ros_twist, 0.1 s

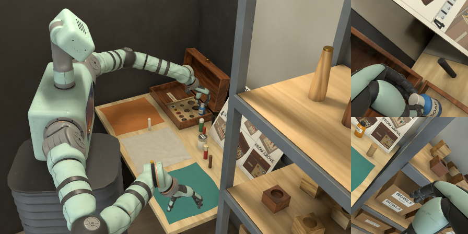R 400 -258 202, 0 0 -100, 99 17 0, 81, tips 13 -10 103, 18 89 104, 3 90 105. L 558 500 92, 0 -2 -100, -99 -14 0, 13, tips 12 -23 104, 18 -50 105, 3 -48 105. Base. Camera 313 -1149 1218, 5 81 -59, 100 -6 0

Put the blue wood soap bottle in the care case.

right_twist: {linear: {x: 0.000, y: 0.000, z: 0.000}, angular: {x: 0.00, y: 0.00, z: 0.00}}
right_gripper: {position: 0.081}
right_thumb: {thumb_x: 0.000, thumb_y: 0.000, thumb_z: 0.000}
right_index: {index_x: 0.000, index_y: 0.000, index_z: 0.000}
right_middle: {middle_x: 0.000, middle_y: 0.000, middle_z: 0.000}
left_twist: {linear: {x: 0.003, y: 0.003, z: -0.006}, angular: {x: 0.00, y: 0.00, z: 0.00}}
left_gripper: {position: 0.000}
left_thumb: {thumb_x: 0.000, thumb_y: 0.000, thumb_z: 0.000}
left_index: {index_x: 0.000, index_y: 0.000, index_z: 0.000}
left_middle: {middle_x: 0.000, middle_y: 0.000, middle_z: 0.000}
cmd_vel: {linear: {x: 0.000, y: 0.000}, angular: {z: 0.00}}
